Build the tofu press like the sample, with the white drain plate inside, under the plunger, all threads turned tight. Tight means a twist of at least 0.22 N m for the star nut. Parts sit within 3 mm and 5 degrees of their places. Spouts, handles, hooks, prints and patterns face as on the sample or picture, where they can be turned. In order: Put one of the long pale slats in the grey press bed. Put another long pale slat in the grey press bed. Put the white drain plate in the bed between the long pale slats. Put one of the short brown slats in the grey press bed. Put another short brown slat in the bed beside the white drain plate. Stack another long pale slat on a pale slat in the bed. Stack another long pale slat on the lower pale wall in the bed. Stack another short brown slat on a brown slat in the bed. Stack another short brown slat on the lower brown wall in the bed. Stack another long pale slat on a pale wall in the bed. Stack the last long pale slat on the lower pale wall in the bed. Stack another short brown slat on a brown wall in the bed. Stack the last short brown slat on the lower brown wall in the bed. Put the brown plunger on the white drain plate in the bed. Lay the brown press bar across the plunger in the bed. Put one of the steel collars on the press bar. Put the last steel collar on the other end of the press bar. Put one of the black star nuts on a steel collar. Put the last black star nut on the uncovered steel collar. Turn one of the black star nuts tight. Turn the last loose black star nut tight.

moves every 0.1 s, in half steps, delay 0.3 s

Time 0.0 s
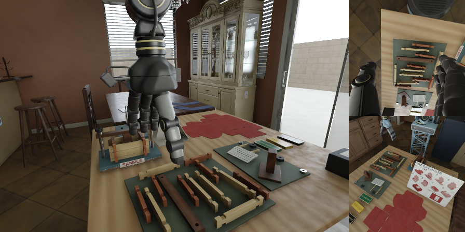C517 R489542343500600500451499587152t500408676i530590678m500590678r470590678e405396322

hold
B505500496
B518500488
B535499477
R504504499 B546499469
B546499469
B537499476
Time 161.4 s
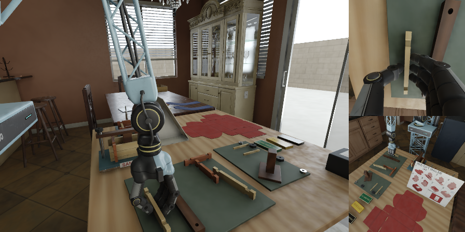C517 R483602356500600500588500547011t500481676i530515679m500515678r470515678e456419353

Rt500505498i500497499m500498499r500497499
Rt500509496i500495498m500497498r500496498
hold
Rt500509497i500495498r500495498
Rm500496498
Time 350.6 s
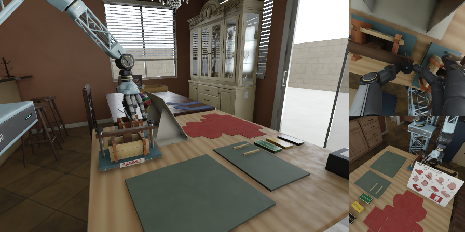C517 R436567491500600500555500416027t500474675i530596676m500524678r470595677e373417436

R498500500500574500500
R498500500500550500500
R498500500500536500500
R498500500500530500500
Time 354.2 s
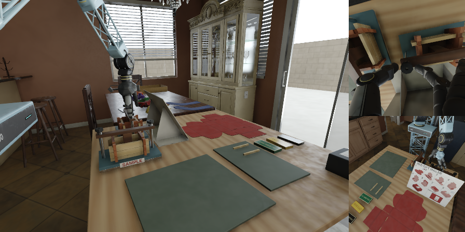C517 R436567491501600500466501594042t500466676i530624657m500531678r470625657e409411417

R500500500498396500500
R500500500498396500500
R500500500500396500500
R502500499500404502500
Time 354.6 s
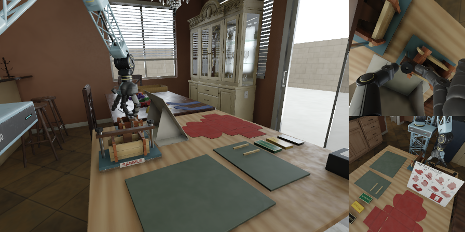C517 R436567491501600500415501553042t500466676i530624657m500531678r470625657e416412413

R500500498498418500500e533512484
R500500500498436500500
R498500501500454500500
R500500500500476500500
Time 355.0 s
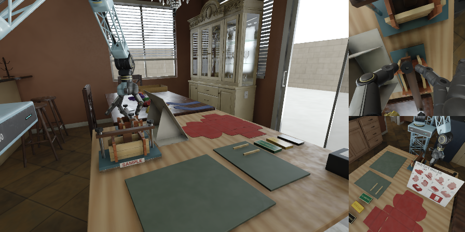C517 R436566491501600500403501475042t500466676i530624657m500531678r470625657e428416408

hold
hold
hold
R502500499500504500500t500502500m500497500
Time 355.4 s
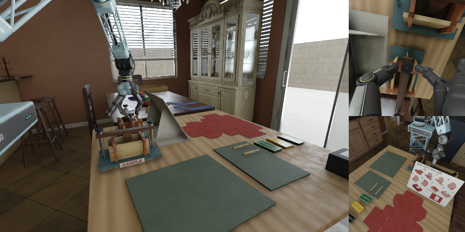C517 R436567491501600500414501449042t500466676i530624657m500531678r470625657e430417407

R500500500500506500500t500505500m500494500
R500500500500506500500
R500500500500508500500t500505500m500494500
R500500498502514500500t500505500m500494500
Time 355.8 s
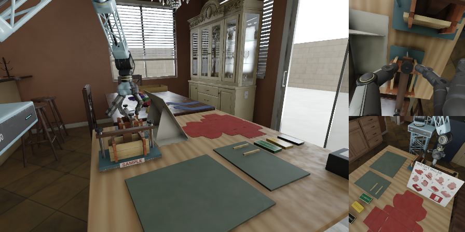C517 R436567491501600500413501451040t500467676i530624657m500530678r470625657e430417407

R500500500502524500500t500505500m500499500
R500498500500542500500t500505500
R500498500500560500500t500507498i500499501m500487496r500498501
R498500500502580500500t500513495i500495504m500474490r500495504
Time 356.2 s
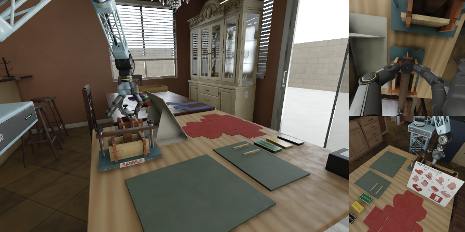C517 R436567491501600501409501458029t500473676i530624657m500525679r470625657e429416407

R499500498502596500500t500520492i500492507m500464484r500492507
R500498498502604500500t500520492i500492506m500467485r500492506
R500498500502606500500t500521492i500492506m500467485r500492506e446486526
R500498500502606500500i500492506r500492506
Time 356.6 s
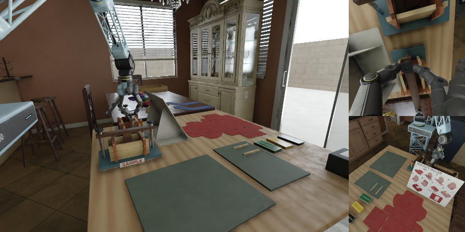C517 R436567491501600500400501495027t500474676i530623658m500524679r470622659e424414410

R500498500500606500500i500492505r500492505
R500498498500606500500i500492505r500492505
R500498498502608500500i500492505r500492505
R500498498502610499500i500492505r500492505
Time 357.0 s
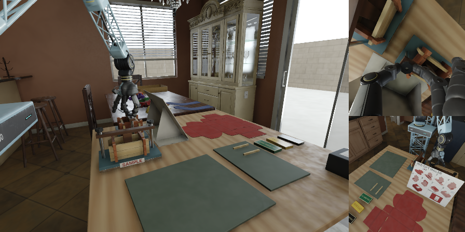C517 R436567491501600501430500571026t500474676i530613667m500523678r470612667e412412416

R498498500502610500500i500492504r500492504
R498498500500610500500
R500498500500610500500
R500498500500606500500i500496501r500496502
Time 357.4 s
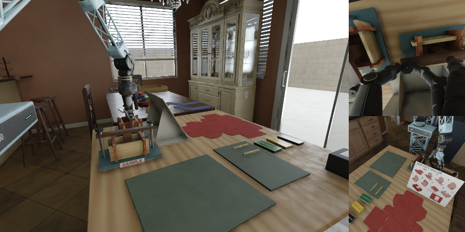C517 R436567491501600500500500600026t500475676i530603673m500523678r470603673e403411420

R498498500502586500500
R500498498502566499500
R500498498500554498500e467502515
R498498500500552500500
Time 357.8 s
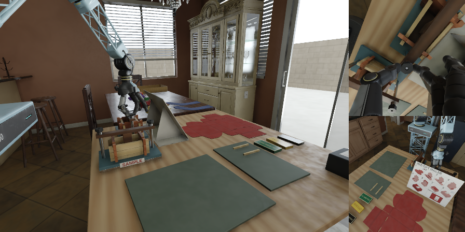C517 R436567491501600499569500572026t500475676i530596675m500523678r470597675e394411425

R498498500500554500500
R499498498502554500500
R498498500500552500500
R498498500500552500500
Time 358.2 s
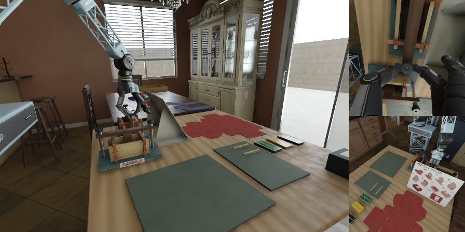C517 R436567491501600500592499539026t500475676i530595676m500523678r470595677e389412428

R498498500500554498500
R498498500500554498500
R499498498500554500500
R500498500502554500500
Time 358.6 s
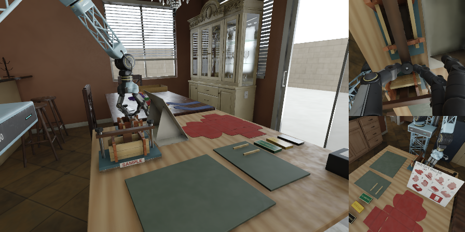C517 R436567491501600499600499502026t500475676i530595676m500523678r470595677e384413430

R500498500502554500500
R498496500500552500500
R498498500500546500500
R498498500500540500500
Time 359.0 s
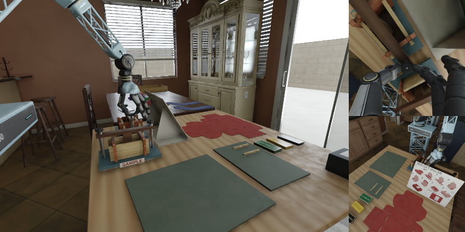C517 R436567491501600500594499465026t500475676i530595676m500524678r470595677e380414432

R499498498500528500500
R500500500500498500500
hold
hold
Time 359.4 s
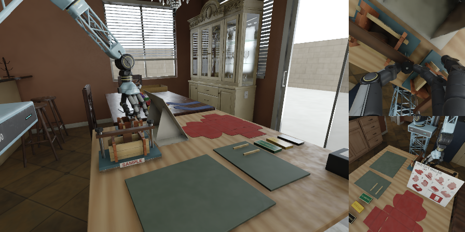C517 R436567491501600500578499438026t500475676i530595676m500524678r470595677e376415434

hold
hold
R500498500500506500500
R500498500500510500500
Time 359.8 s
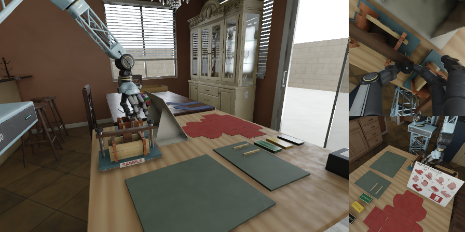C517 R436567491501600500581499441026t500475676i530595676m500524678r470595677e377415434

R500500500500512500500
R500498500500512500500
R500498500500514500500
R500500500500514500500
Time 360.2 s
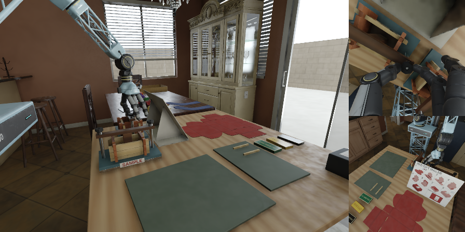C517 R436567491501600500578499438026t500475676i530595676m500524678r470595677e377415434

hold
hold
Rt500515494m500474490
Rt500505498m500491497
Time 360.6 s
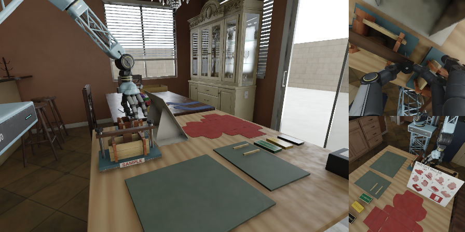C517 R436567491501600500573499432026t500475676i530595676m500524678r470595677e376416434

Rt500499500m500500501
Rm500501500
R500498498t500499500
R500492498m500500499
R500476500t500497500i500502499m500502499r500502499
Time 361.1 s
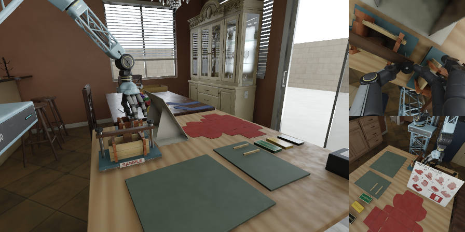C517 R436567491501600500573499432029t500473676i530595676m500525679r470595677e376416434

R497460505t500493500i500511495m500507499r500511494
R487444526500490500500t500491500i500516491m500508499r500517491
R477436550500478500500t500495500i500521488m500505500r500519489
R469440575500470500500i500519487r500516489
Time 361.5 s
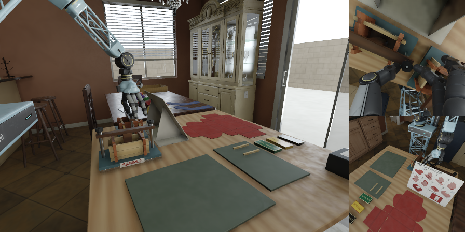C517 R436563491501600500572499431035t500470676i530597675m500528678r470597675e374414433

R463454590500468502500i500514490r500512491
R458466601500466502500i500508494m500499500r500510492
R457472605500466500500
R455478604502466500500i500502498r500503497
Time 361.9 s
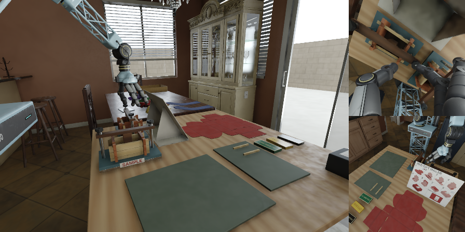C517 R430551505501600500584499446045t500465676i530620661m500533678r470618663e371412432

R455484604502466500500
R458498603501466502500e497552547
R456514600501468502500i500504497r500504497e498560551
R463538581502470500500
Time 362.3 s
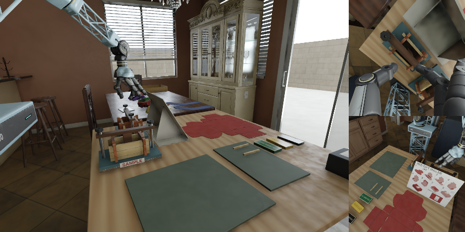C517 R421547526501600500595499468045t500465676i530622659m500533678r470622659e370419439

R477554560502474500500i500502498r500504497
R488554530502482500500r500501499
R497544514502486500500
R500524502502468500500
